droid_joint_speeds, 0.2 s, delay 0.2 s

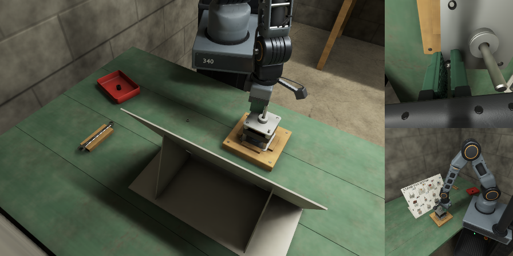R joints -22 25 134 0 21 122, 358 118 911, 0 0 -100, 98 -19 0, 9. Torso joints 569. Base. Camera 967 16 1465, -66 -10 -74, -16 99 1

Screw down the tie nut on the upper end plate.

[0.00, 0.00, 0.00, -0.01, 0.01, 0.09, 1.00, 0.000, 0.000, 0.000, 0.00]
